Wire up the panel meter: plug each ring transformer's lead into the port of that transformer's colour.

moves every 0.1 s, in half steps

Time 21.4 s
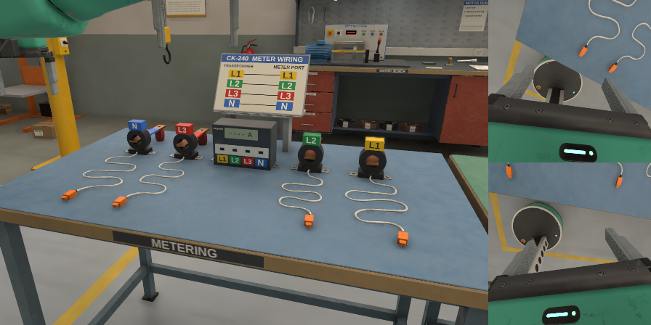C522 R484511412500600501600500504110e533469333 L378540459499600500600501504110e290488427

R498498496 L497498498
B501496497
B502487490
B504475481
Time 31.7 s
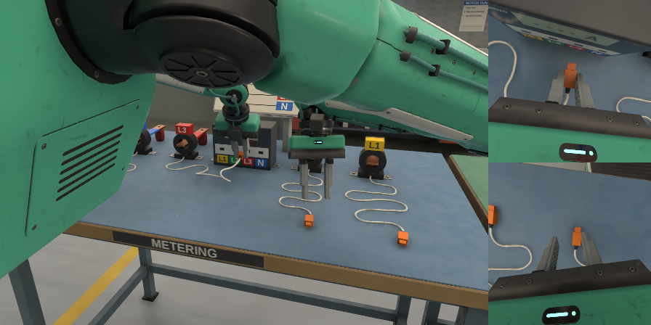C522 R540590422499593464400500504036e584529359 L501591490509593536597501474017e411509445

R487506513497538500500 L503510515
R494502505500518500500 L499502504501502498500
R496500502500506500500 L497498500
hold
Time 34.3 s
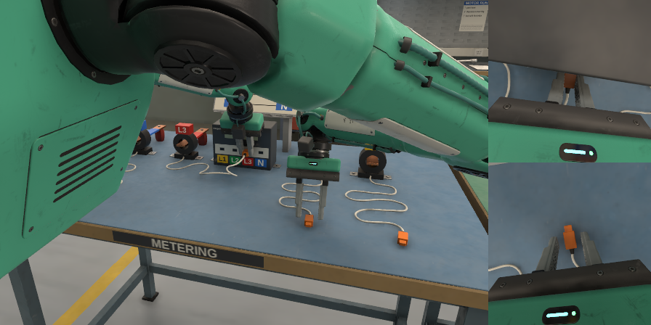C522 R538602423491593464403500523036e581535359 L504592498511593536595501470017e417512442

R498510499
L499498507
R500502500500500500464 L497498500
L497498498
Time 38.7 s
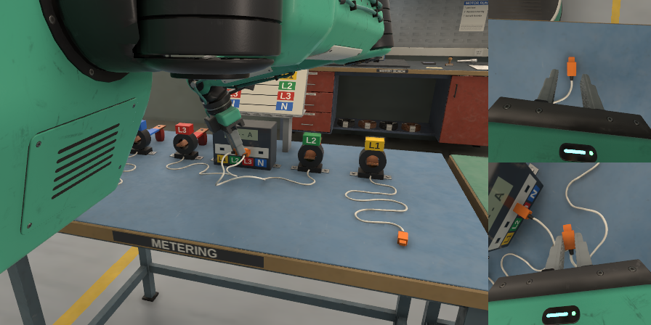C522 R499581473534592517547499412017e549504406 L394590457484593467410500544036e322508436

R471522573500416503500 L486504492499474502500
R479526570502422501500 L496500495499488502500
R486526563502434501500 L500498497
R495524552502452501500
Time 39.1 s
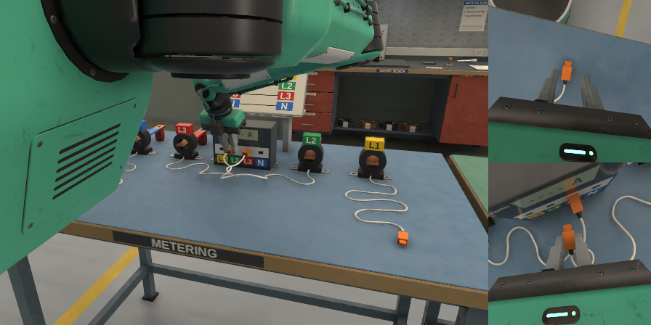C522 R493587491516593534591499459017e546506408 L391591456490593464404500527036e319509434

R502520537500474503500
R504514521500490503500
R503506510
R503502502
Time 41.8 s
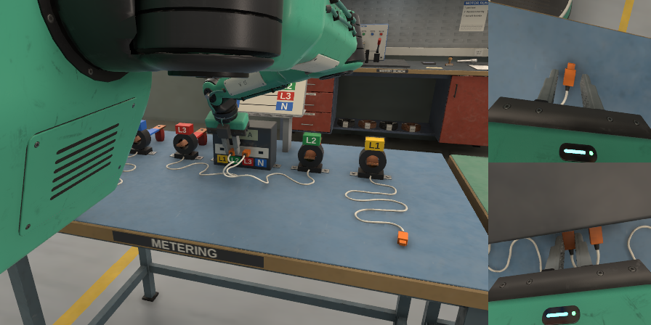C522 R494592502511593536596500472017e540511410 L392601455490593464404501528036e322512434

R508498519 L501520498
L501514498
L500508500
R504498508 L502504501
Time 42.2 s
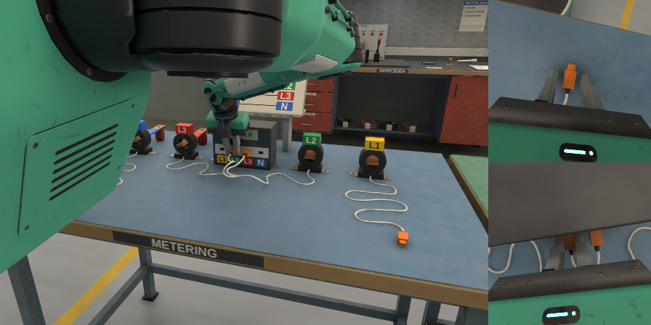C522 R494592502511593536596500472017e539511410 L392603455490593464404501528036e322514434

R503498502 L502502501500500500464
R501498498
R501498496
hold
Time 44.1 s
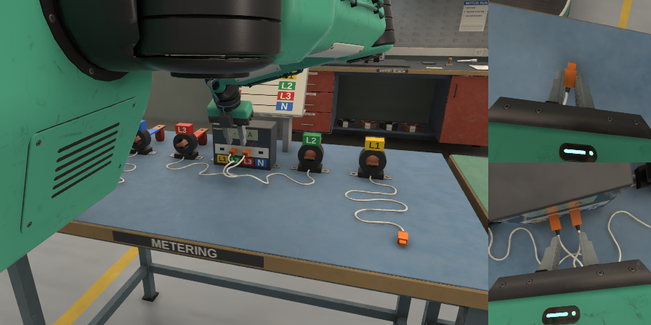C522 R499580490515592536593500463030e552502404 L394597456488593465405500532017e323511436

R577480411499568502500 L581434507499550502500
R583492413499580502500 L600444512500568500500
R585498414498586499503 L609456516500580500500e621480556
R585502414498586499500 L610466518500586500500e629476550
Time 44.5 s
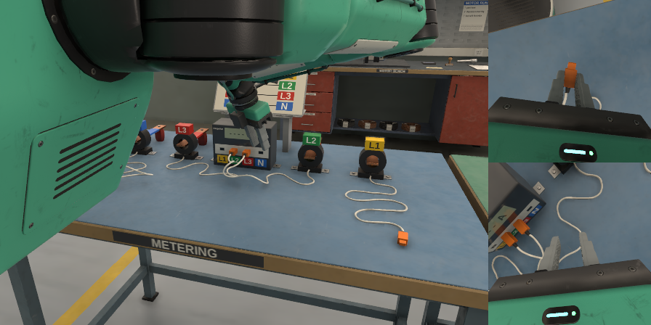C522 R515578471531592523558501419033e563501396 L414585458473593474431500572017e343507446

R586504415500588500500 L613472517502586501500e630484538
R586506415500588500500 L613480517503586500500e626488527
R586510415497588500500 L615484518501588498500
R587512418497588500500 L614488520500588500500
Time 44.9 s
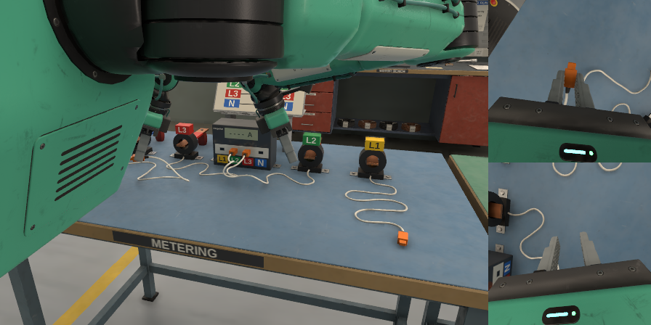C522 R531579455538592503506501400033e573503386 L436581462463593493482500598017e371503452

R585514420498588499503e543512445 L611492523500588500500
R584516418500588500500e543508442 L613496524501588498500
R584514418500586500500 L612498526501588498500
R583516420498584499500 L610504528501588498500
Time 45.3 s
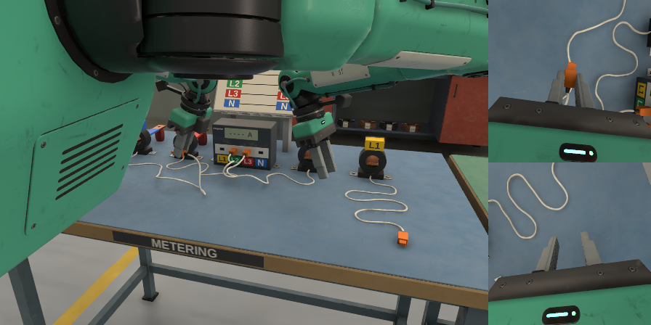C522 R550583438531593479443501418036e583505371 L461580467466592517546500589017e393501451

R583516423500586500500 L609506532500588497500
R580518423500586500500 L607510535500588497500
R577520423500584500500 L605512538500588497500
R571518428500584500500 L602516541501588498500
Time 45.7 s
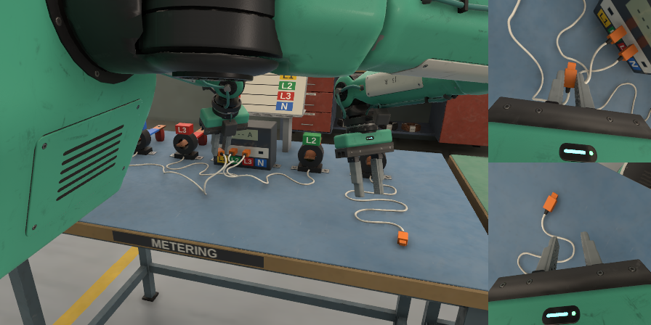C522 R570588418509593464403500476036e591507353 L489582474486593535594501534017e408501447

R564516438500582500500 L597522545501586498500
R547514453500570500500 L582528548501574496500
R533510465500558500500 L565530550501558496500
R516504479500538500500 L544528544500538497500
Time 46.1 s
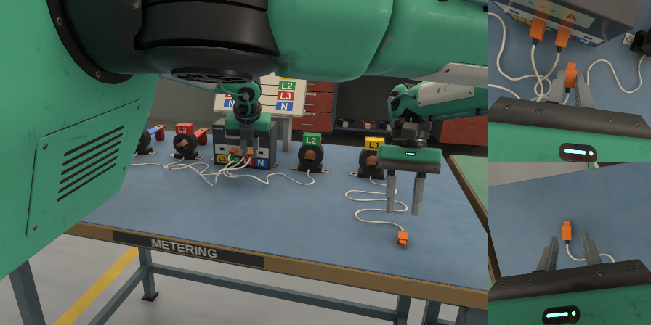C522 R581591408490593464403500526036e595507338 L507587483505593537599501483017e418507443

R506500489500518500500 L524522534500520497500
L507514521
L499506512
R496496499500500500500
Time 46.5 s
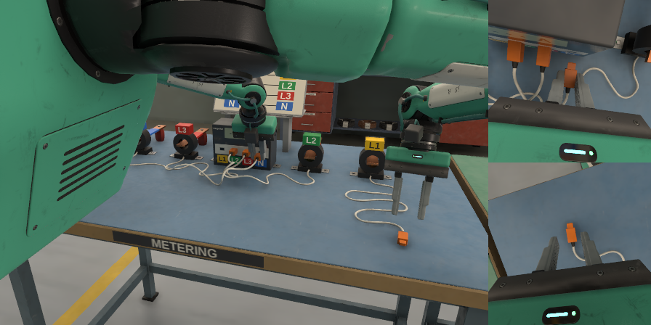C522 R583592406486593466408500538036e595507337 L513591489511593536595500470017e422511440

R498498499 L496500499500500500500
R498498499
hold
hold
hold
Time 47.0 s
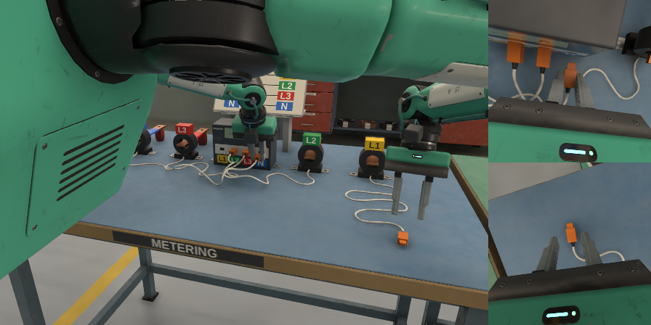C522 R583592406485593466408500538036e595507337 L513592489511593536595500470017e422512440

R496496499 L494496498
R493496499 L493496499
hold
hold
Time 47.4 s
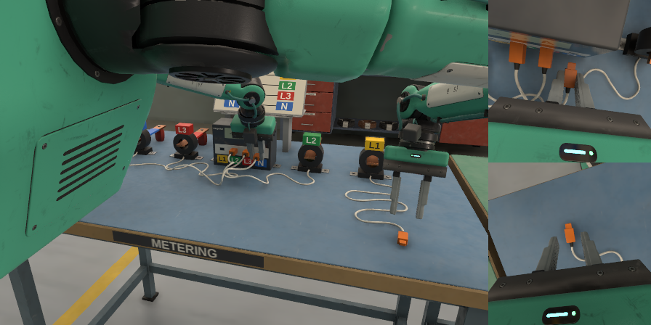C522 R582591406485593466408500538036e595507337 L512592490511593536595500470017e421511440

L497498498
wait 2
R498498499 L498498503
R498502499 L499498507503502500500
R497506498 L501498511
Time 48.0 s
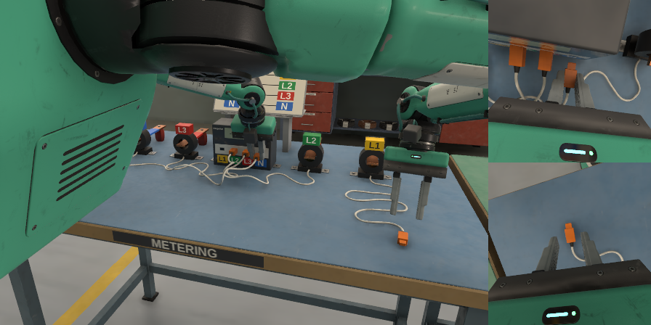C522 R582592406485593466408500538036e595507337 L512592491511592537595500469017e422512440

R498510496 L501496511
R498516496 L501496508
R498520496 L501496508
R498520496e497502513 L501498508
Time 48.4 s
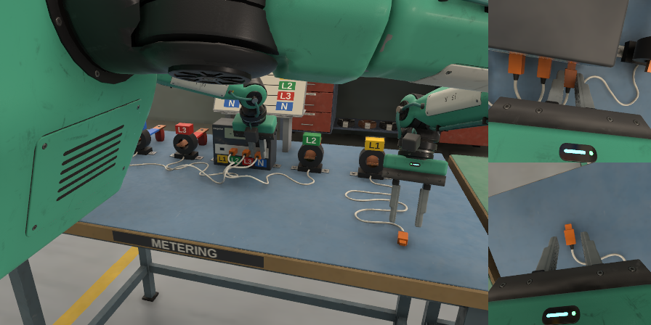C522 R582596405485593466408500538036e595509337 L513592493512592537595500469017e424513439

R498520496 L501498511
R498520499 L501498516
R498522499 L502498517
R498520499 L501498518
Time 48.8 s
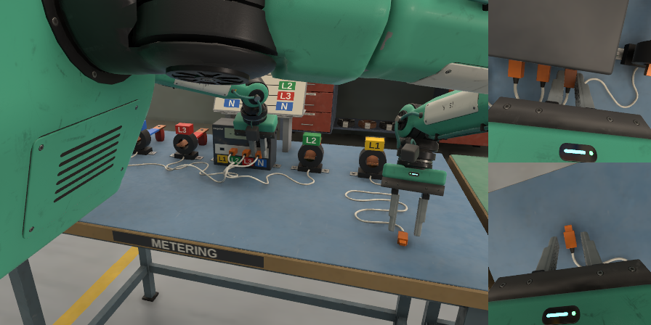C522 R582601405485593466408500538036e595510339 L514592495511593536595501469017e426514437

R498518499 L501500518
R498512499
R499508502 L500498510
R499504502 L499498504
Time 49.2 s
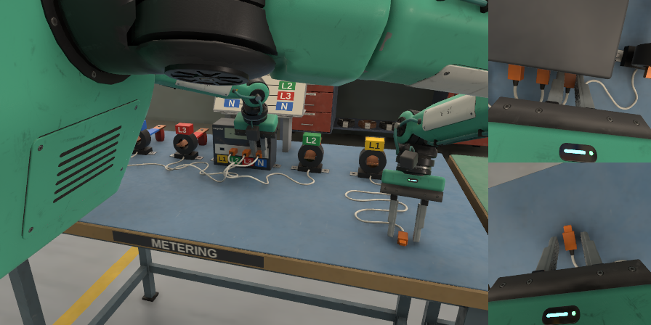C522 R582604405485593466408500538036e594511340 L514592495511593536595501469017e427514436

R498500499498500499464 L496498499
R498498499 L495498496
L495498494
hold
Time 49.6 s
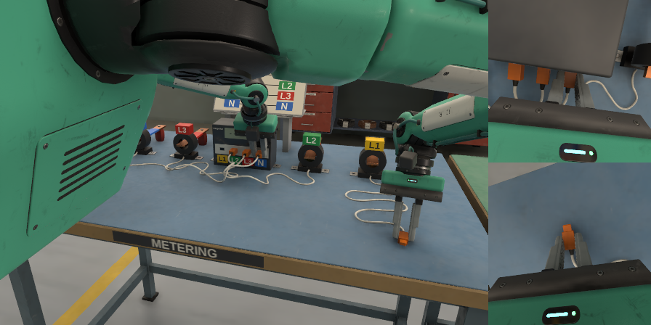C522 R582604405486593465408500538017e594511340 L514592495512592537595500469017e425513438

hold
hold
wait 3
R498496496
hold
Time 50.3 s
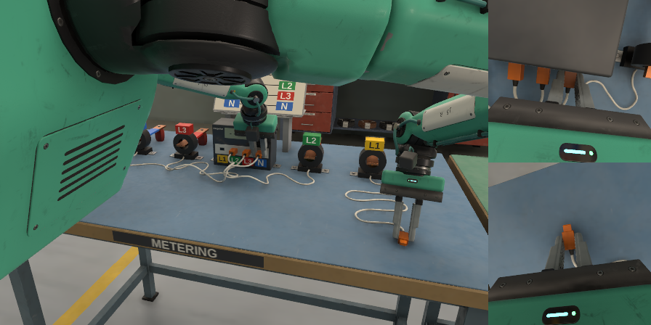C522 R582604405486593465408500538017e594511340 L514592495512592537595500469017e425513438

hold
L497496498500500500500
hold
hold
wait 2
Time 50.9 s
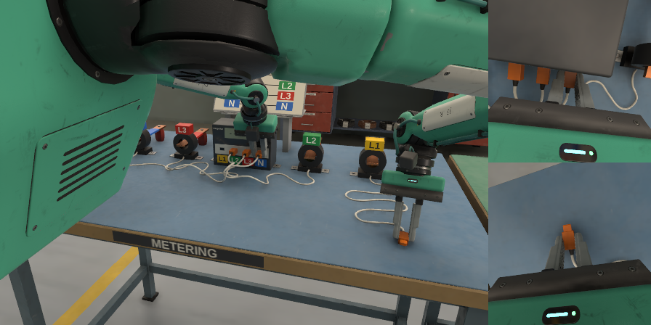C522 R582604405486593465408500538017e594511340 L514592495512592537595500469017e425513438

R497494498 L495496496500500500513
R496484499500498500500
R489464504500496500500
R477446513500490500500
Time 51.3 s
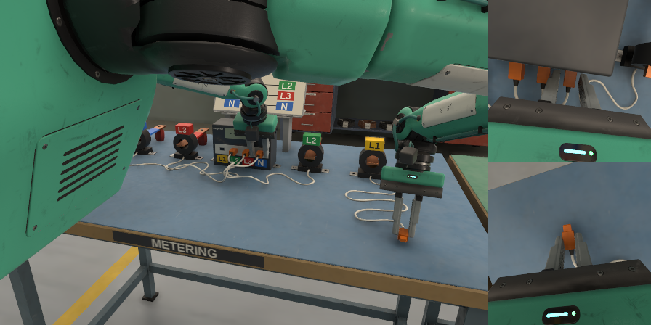C522 R581600405486593465407500537017e595510339 L514592495512592537595500469030e425513438

R452438529500472500500 L496494495
R431438543500454500500 L494486488
R417446555500436500500 L488464480
R409456561500424500500 L477440474
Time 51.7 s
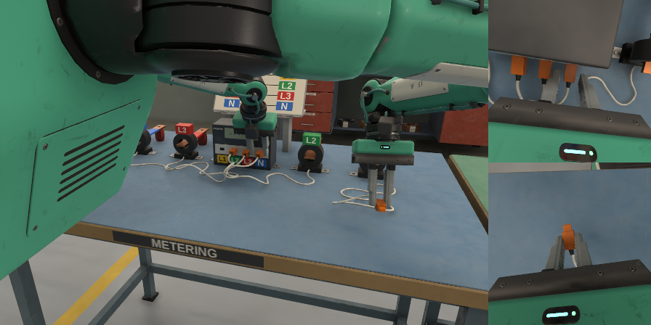C522 R571589413495593463401500513017e593508349 L513590494512592537595500469030e422510440

R406466562501420498500e463494596 L452424468
R406474562501420498500e457490598 L426420465
R404478565500418500500 L402426469
R406482566500420500500 L387440476
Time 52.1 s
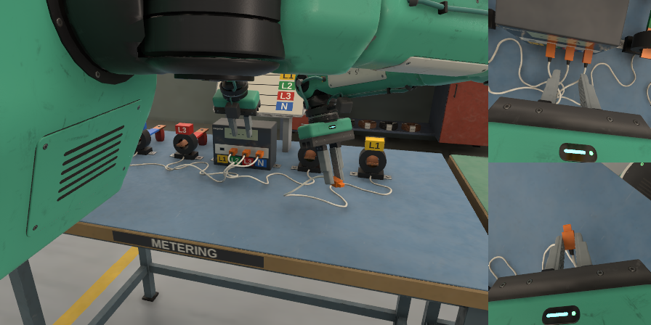C522 R551583427518593467412500453017e584506370 L501574488512592537595500469030e403496449

R407486567500420500500 L381450481
R406490569502420501500 L375458484497500500503
R409494568502420501500 L373464487
R409496568502420501500 L372468489500500500507
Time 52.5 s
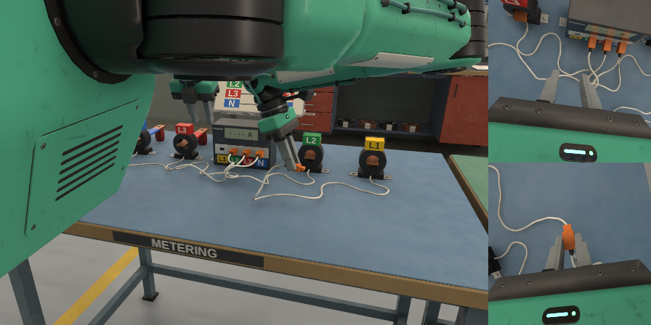C522 R531581443533593483454500411017e572505387 L475564485512592537595500469033e376488452

R409498571500420500500 L372470492
R411500572500420500500 L371474493499500502507
R412504574502418501500 L371476496
R414506575502418501500e440492545 L372478494499500502507e385484462
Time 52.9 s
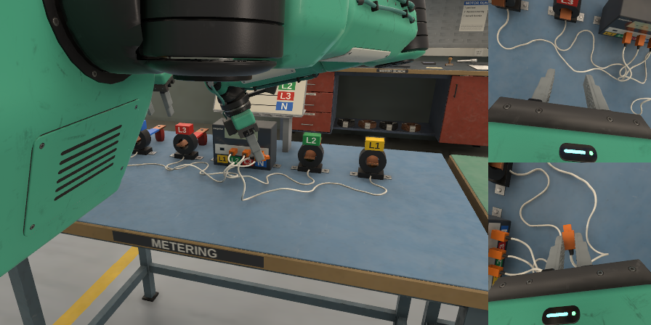C522 R509581462537593508522500402017e558504400 L444558484512592537595500469047e348484448

R415510576502420501500 L384480496
R419512579502420501500 L398484497499500502506
R425518583502418501500 L421488497
R432520584500422503500 L446492498
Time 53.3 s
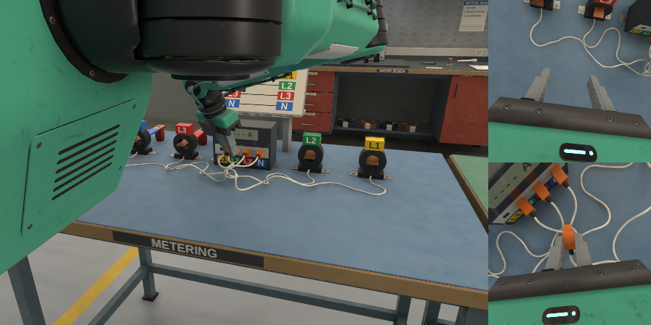C522 R492584480526592528574499433017e546504408 L422554484512592536595500469060e328482439

R446524579500432503500 L468494498
R461526573502444501500 L487496497
R479526560502464501500
R495520542502484501500
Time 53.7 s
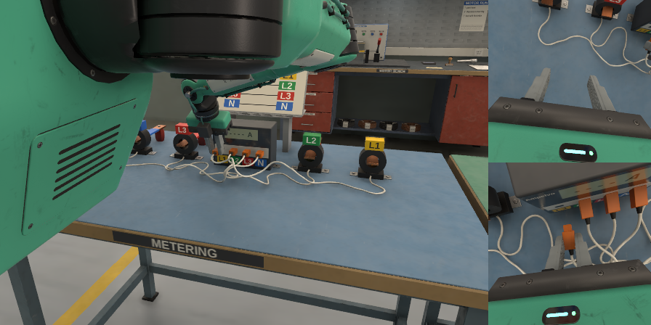C522 R482590496513593535595499469017e537508412 L418554484512592536595500469060e324482437

R503512522502494501500
R502506507
hold
hold
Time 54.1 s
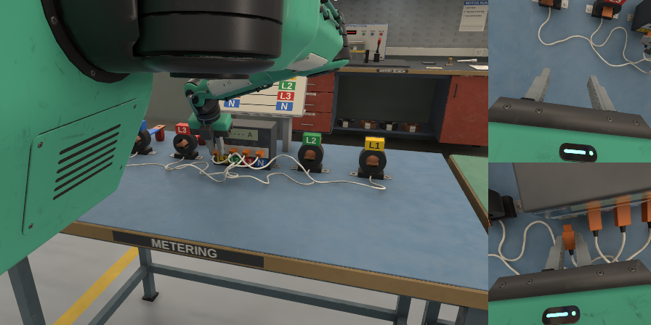C522 R482592499511592536596499472017e535510413 L418554484512592536595500469060e324482437

hold
R503498500 L501498498
hold
L504498498
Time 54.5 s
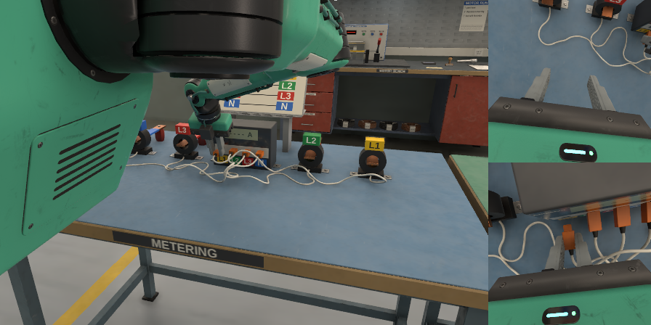C522 R483592500511593536596500471017e534510413 L418554484512592536595500469060e324482437

hold
hold
L502498497
hold
hold
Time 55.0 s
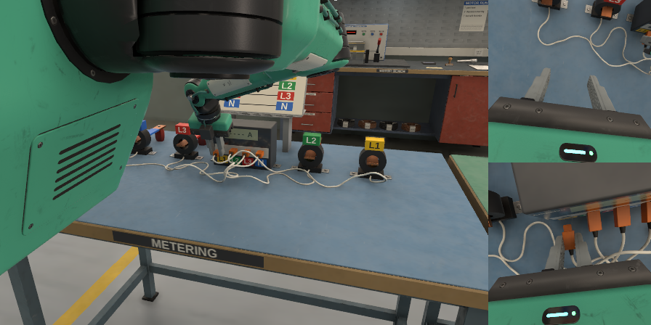C522 R483592500511592536596500471017e535510413 L419554484512592536595500469060e325482437

R503498500500500503500
R505496504
R505496506503498502500
R504498508
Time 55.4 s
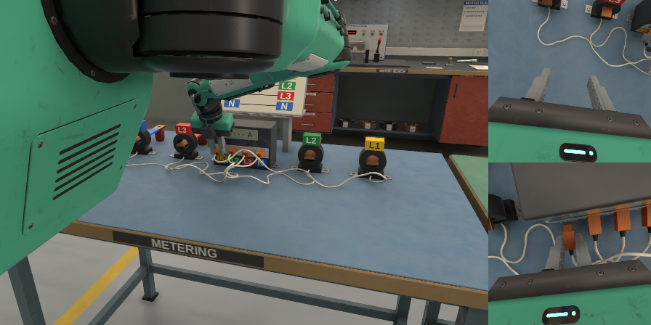C522 R483592501510592537596501472017e535510412 L419554484512592536595500469060e325482437

R505498506502500501500
R504498508
R504498508
R504498511
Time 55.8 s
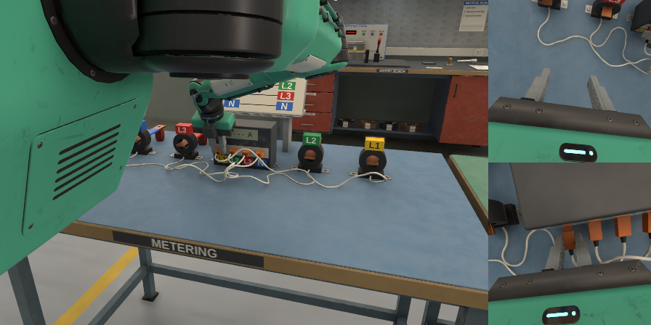C522 R484592503509592537596502472017e534511413 L419554484512592536595500469060e325482437

R507496513
R508496516
R508496519
R508498519
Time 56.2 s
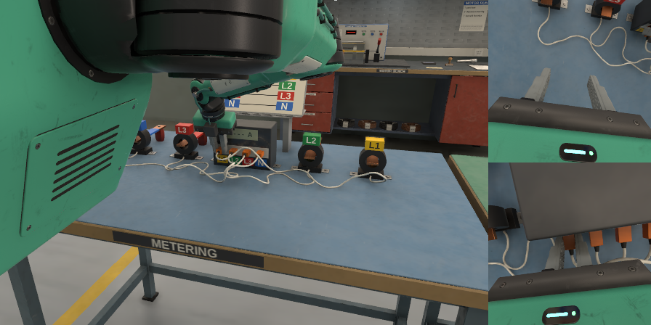C522 R484592505509593536596502472017e532511413 L418554484512592536595500469060e325482437

hold
hold
R505496506
R503498502
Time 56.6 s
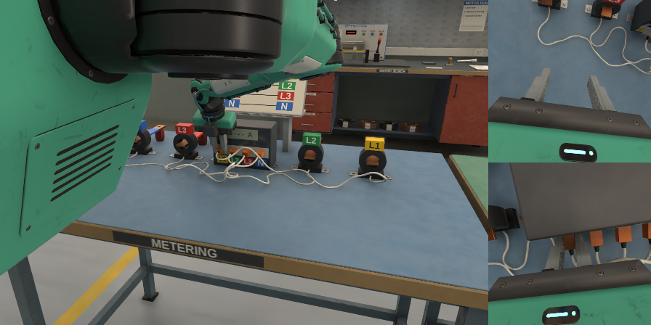C522 R484592505509593536596502472017e532511413 L419554484512592536595500469060e325482437

R502498497
R502498494
hold
hold
R499496494
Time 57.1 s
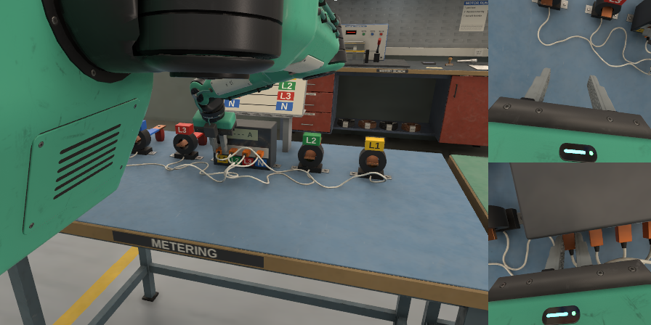C522 R484592505509592538596502472017e533511413 L418554484512592536595500469060e325482437

hold
R499496494500500500513
hold
hold
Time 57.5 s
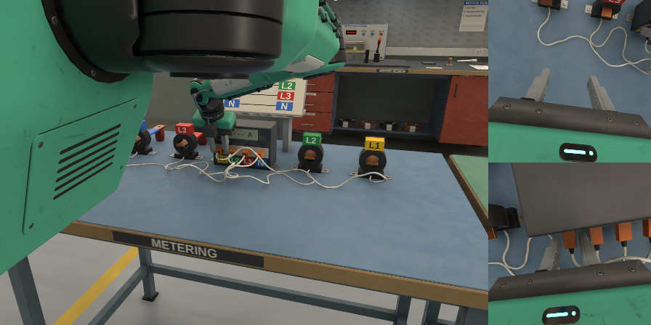C522 R484592504509592538596502472030e533511413 L418554484512592536595500469060e325482437

R502498497
hold
hold
R502496497
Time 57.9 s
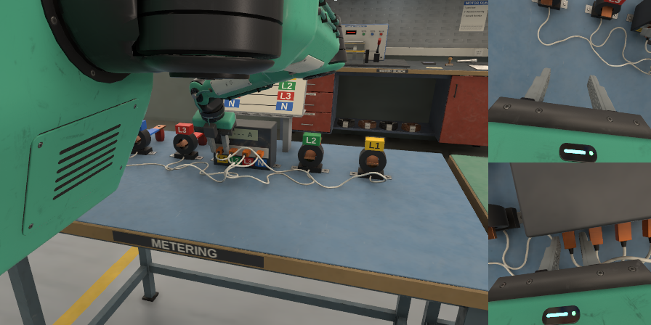C522 R484592504509592538596502472030e533511413 L419554484512592536595500469060e325482437

R501490493
R500478487
R497458475
R492436461498500499500
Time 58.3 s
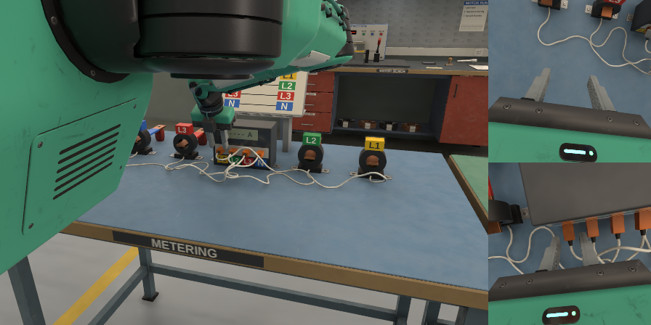C522 R483586501509592538596502472030e536508412 L419554484512592536595500469060e325482437

R487420445
R484416432498500499512
R481424427
R482436432498500499522
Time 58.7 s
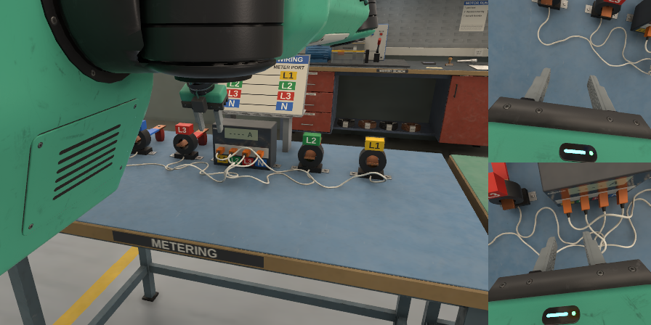C522 R479569487510592537596501472052e544497410 L418554484512592536595500469060e325482437

R485454445
R489470459498500499505
R496484476
R499492489
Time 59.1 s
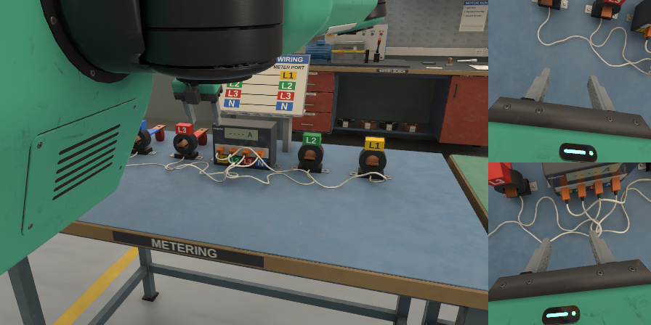C522 R477563481511592537596500472060e546492408 L419554484512592536595500469060e325482437

hold
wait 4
R502500497
hold
hold
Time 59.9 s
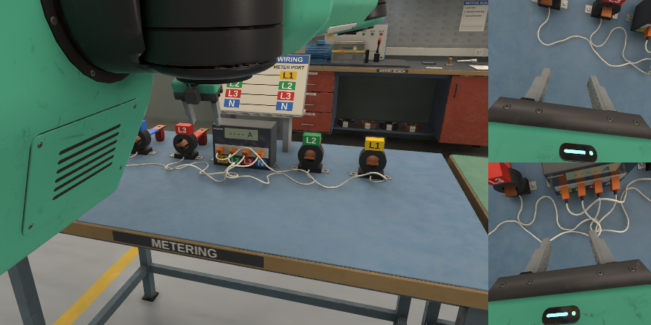C522 R477563480511592537596500472060e546492408 L419554484512592536595500469060e325482437

R502498497
hold
hold
hold
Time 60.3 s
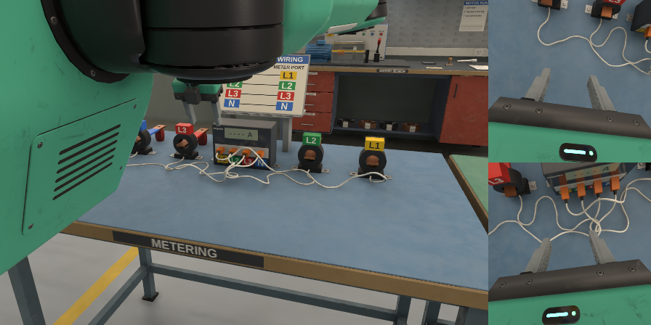C522 R477563480511592537596500472060e547492408 L419554484512592536595500469060e325482437

hold
hold
hold
hold
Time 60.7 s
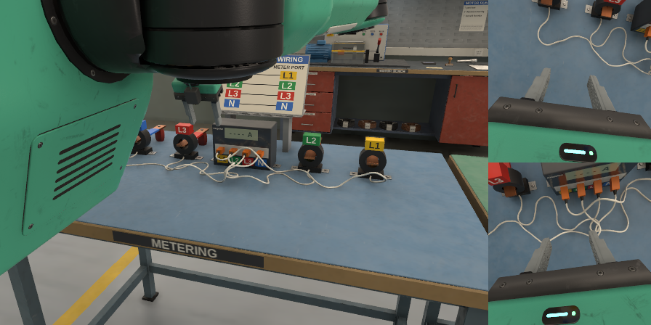C522 R477563480511592537596500472060e547492408 L419554484512592536595500469060e325482437

done
